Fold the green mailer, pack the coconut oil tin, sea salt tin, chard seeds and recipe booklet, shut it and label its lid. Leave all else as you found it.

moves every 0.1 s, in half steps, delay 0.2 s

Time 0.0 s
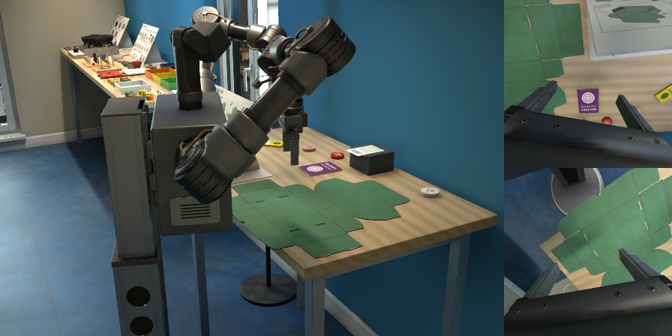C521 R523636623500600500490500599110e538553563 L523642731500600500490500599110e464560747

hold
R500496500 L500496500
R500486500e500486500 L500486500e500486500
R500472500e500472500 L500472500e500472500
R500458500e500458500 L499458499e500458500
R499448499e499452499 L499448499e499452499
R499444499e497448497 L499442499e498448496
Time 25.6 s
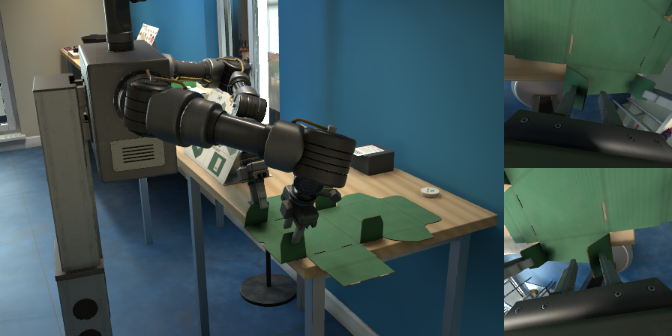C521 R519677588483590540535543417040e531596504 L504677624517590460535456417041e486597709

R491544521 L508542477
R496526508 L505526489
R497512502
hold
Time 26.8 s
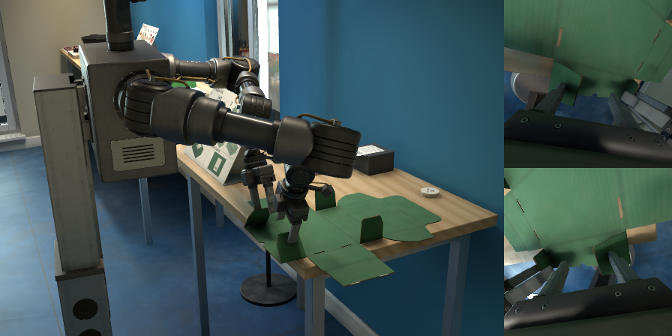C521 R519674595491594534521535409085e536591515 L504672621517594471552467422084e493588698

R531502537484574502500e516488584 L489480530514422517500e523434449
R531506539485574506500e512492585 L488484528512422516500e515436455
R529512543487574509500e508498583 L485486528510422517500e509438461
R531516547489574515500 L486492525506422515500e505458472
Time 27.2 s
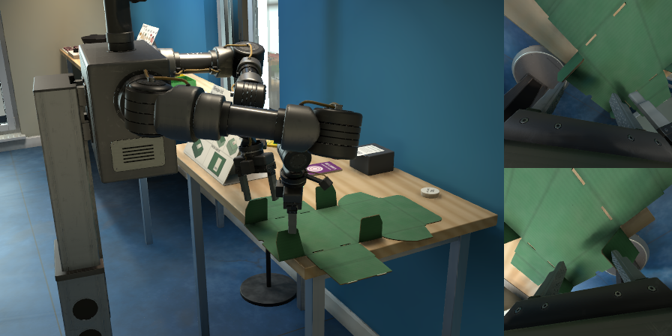C521 R525673602503597525475525406085e539589531 L502667626516598489587481455084e497576689

R532522551492572520500 L487496524505422514500e502480486
R533526553495570523500 L489502523501422512500e500494503
R531532554497566524500 L490508520500426510500e499488498
R528538549499558523500 L492532516500444507500e501506494
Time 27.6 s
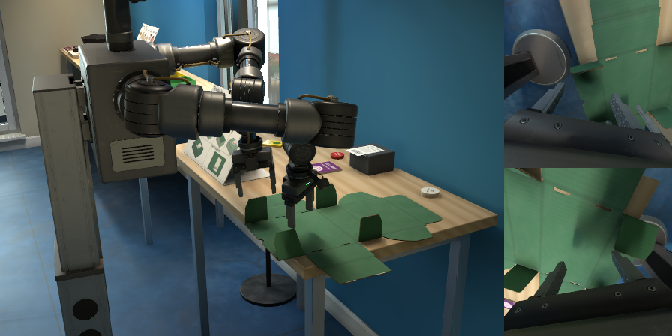C521 R531676611502599516431513429084e539592544 L500666631509600499600491505084e498571686

R522544541498548518500 L494554509501464502500e504532492
R515550524500530510500 L497568502502484499500
R505550511 L500562500502494496500
R501540502 L510540503
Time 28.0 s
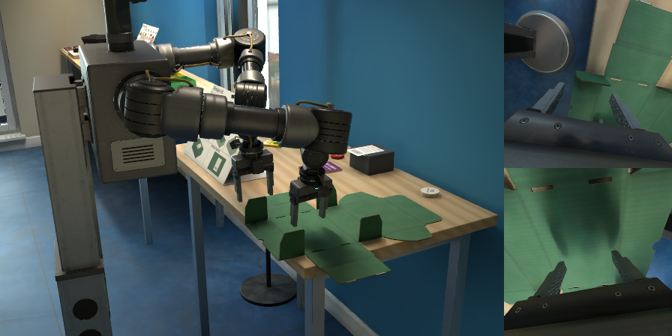C521 R536684620493599515409500459084e537599552 L498673634505600502592495538084e498575685

R499526498 L517516507
R499516498 L516502508
hold
hold
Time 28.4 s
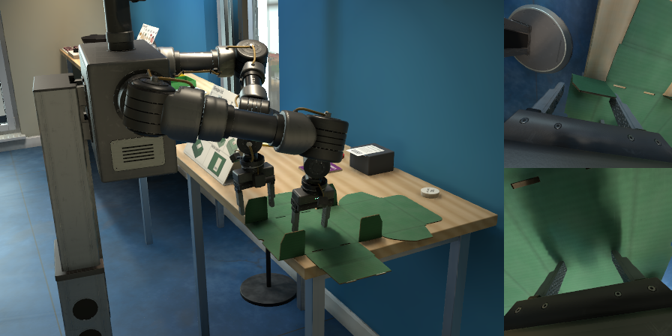C521 R536690621494598516408500461084e536602553 L500680634506600503592493539084e498580685

hold
hold
L503500500
hold
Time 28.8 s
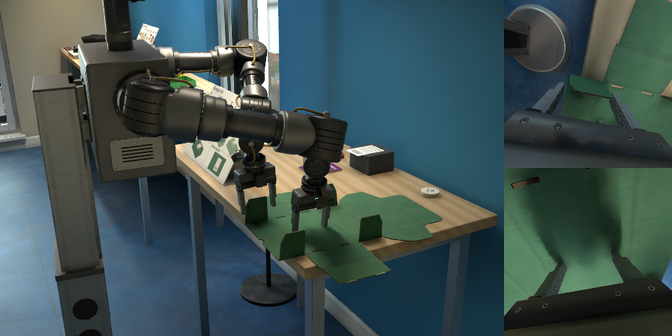C521 R536690621494599516408500461084e536602553 L501680635507600503592493539084e498580685

L506500501
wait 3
L515484507
L529466513
L544458517
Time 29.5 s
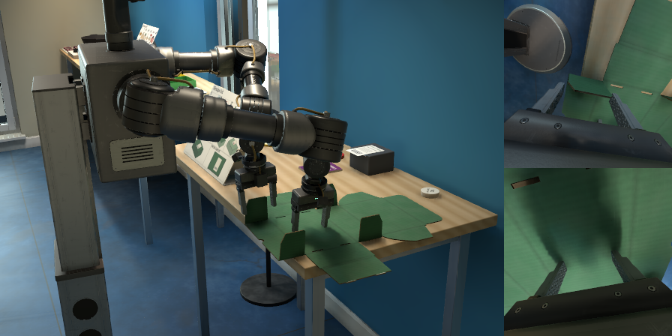C521 R536690621494599516408500461084e536602553 L501680635506600503592493539084e498579686

L548462519
L554470523
L557478525
L559490524498500504500e496484508
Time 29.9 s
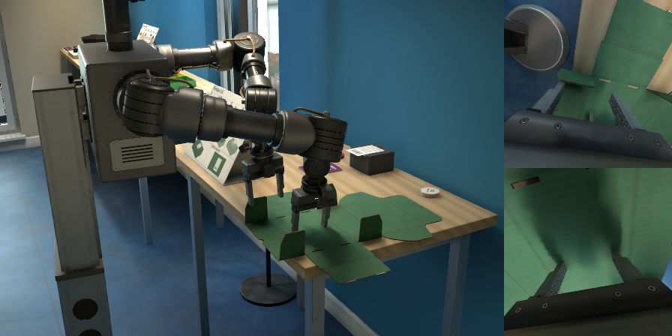C521 R536690621494599516408500461084e536602553 L509672638506600503592493539084e497573689

L559500524
L555510522497500507500
L550514521497500507500
L540520518497500507500
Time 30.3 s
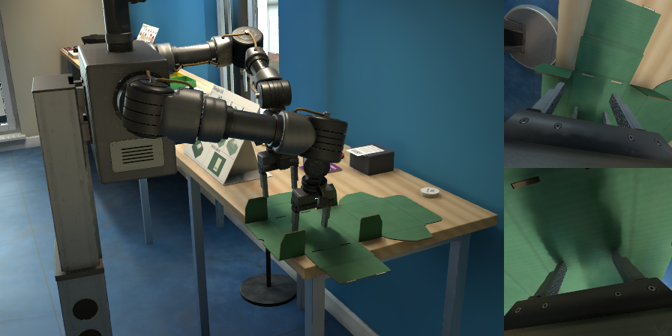C521 R536690621494599516408500461084e536602553 L520670643504600502592495539084e496571690

L531518512498500504500
L517514507
L510506503
hold
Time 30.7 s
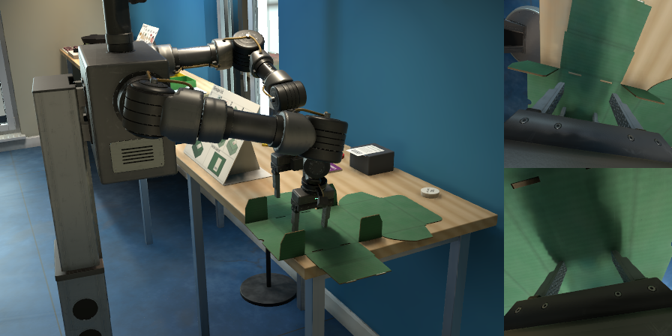C521 R536690621494599516408500461084e536602553 L527673646500600500592500539084e497574690

hold
hold
L490474507500504500500
L473450507500506500500
L439450494500506500500
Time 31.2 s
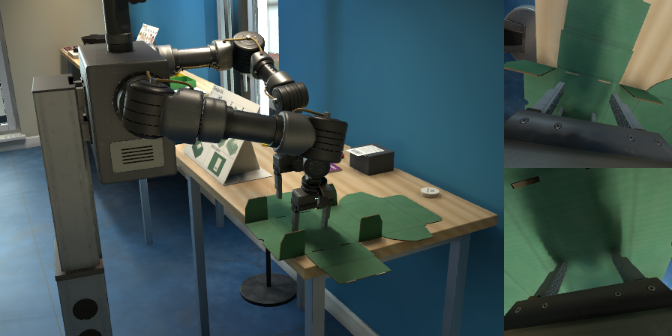C521 R536690621494599516408500461084e536602553 L527674646500600500592500539084e497573690

L405474474500504497500e493478515
L386496461e500492497
L389506459502500496500e507502483
L417534466502500496500e511526475
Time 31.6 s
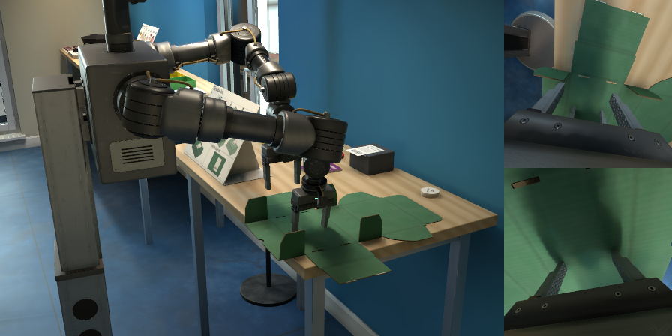C521 R536690621494599516408500461084e536602553 L513666644502600500593498536084e495568694

L452556481502500496500
L483572493502500496500
L499564498
L511544505
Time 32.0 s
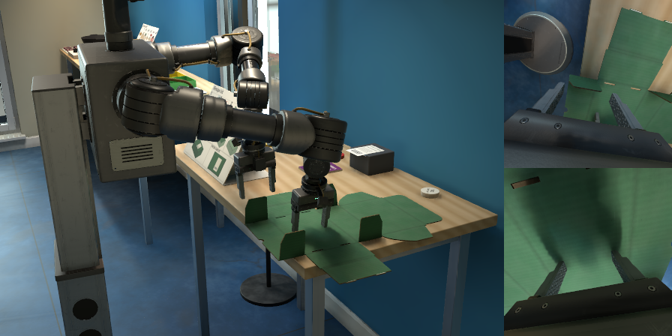C521 R536690621494599516408500461084e536602553 L499673638505600502593494536084e497575689

L520518508
L519504509
hold
hold
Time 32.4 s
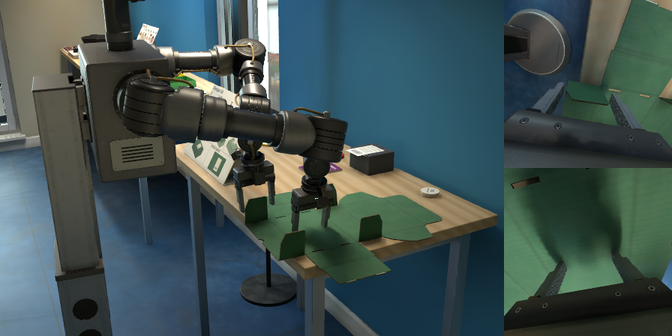C521 R536690621494599516408500461084e536602553 L501680639506600502593493536085e497580689

hold
L520484508
L534466513
L548456519
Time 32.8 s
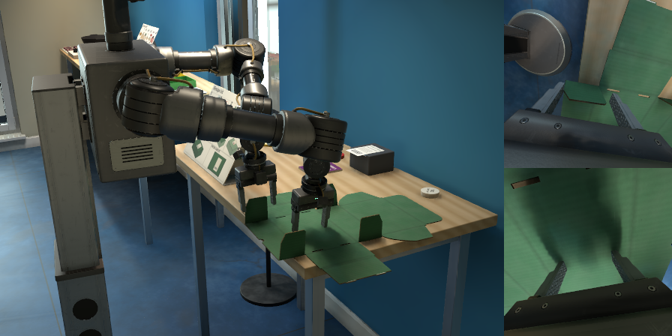C521 R536690621494599516408500461084e536602553 L501680639506600502593494536085e497579690

L555462522
L562470525
L565480525e496474508
L567492528500498500500
